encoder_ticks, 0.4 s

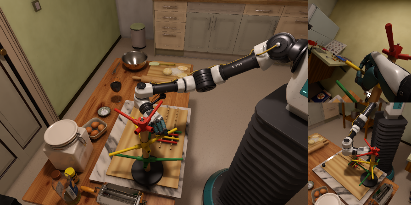R joints 33 39 55 120 -102 -77, 471 -307 1009, 3 77 -63, 25 61 75, 0, tips 18 36 106, 18 56 108, 7 45 62, -10 43 56, -22 41 51. Torso joints 432. Base. Camera 802 108 1712, -40 -61 -69, -82 58 -3
2418,2493,2670,3410,891,1169,0,18,36,106,18,56,108,7,45,62,-10,43,56,-22,41,51,432,0,0,2048

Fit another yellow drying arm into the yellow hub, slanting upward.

2400,2506,2696,3426,910,1171,5,18,32,107,17,61,108,7,45,63,-10,43,56,-21,41,51,432,0,0,2048
